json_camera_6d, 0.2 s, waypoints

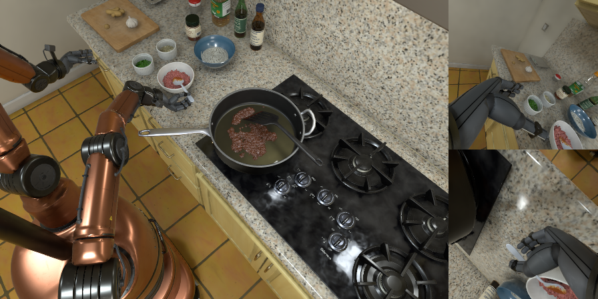R -135 -197 1136, 88 -42 23, 7 58 81, 24, tips 13 22 104, 17 58 105, 4 58 105, -10 59 102. L -467 -325 1049, 87 -20 45, 48 56 -68, 81, tips 13 10 103, 18 -89 104, 3 -89 105, -11 -90 102. Camera 962, -1 -49 -87
{"right": {"position": [-0.135, -0.197, 1.136], "rotation": [0.471, 0.697, -0.541, 0.067, 0.583, 0.809], "gripper": 0.024, "thumb": [0.013, 0.022, 0.104], "index": [0.017, 0.058, 0.105], "middle": [0.004, 0.058, 0.105], "ring": [-0.010, 0.059, 0.102]}, "left": {"position": [-0.467, -0.325, 1.049], "rotation": [0.115, -0.802, -0.586, 0.475, 0.563, -0.676], "gripper": 0.081, "thumb": [0.013, 0.010, 0.103], "index": [0.018, -0.089, 0.104], "middle": [0.003, -0.089, 0.105], "ring": [-0.011, -0.090, 0.102]}}

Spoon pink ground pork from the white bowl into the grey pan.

{"right": {"position": [-0.135, -0.197, 1.136], "rotation": [0.477, 0.693, -0.541, 0.063, 0.587, 0.807], "gripper": 0.009, "thumb": [0.013, 0.028, 0.104], "index": [0.017, 0.049, 0.105], "middle": [0.004, 0.049, 0.105], "ring": [-0.010, 0.048, 0.102]}, "left": {"position": [-0.466, -0.326, 1.048], "rotation": [0.119, -0.801, -0.587, 0.467, 0.567, -0.678], "gripper": 0.081, "thumb": [0.013, 0.010, 0.103], "index": [0.018, -0.089, 0.104], "middle": [0.003, -0.089, 0.105], "ring": [-0.011, -0.090, 0.102]}}
